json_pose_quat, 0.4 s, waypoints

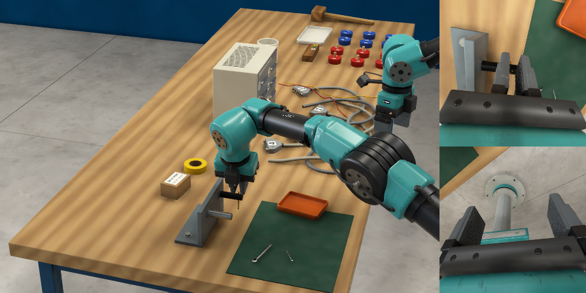R 602 -216 223, 0 0 -100, 0 -100 0, 94. L 853 67 102, 12 -32 -94, -93 -36 0, 13. Camera -66 1299 1004, 55 -70 -46, -78 -62 0
{"right": {"position": [0.602, -0.216, 0.223], "rotation": [0.000, 1.000, 0.000, 0.000], "gripper": 0.094}, "left": {"position": [0.853, 0.067, 0.102], "rotation": [0.099, 0.811, -0.559, 0.143], "gripper": 0.013}}

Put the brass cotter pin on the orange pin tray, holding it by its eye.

{"left": {"position": [0.852, 0.065, 0.099]}}
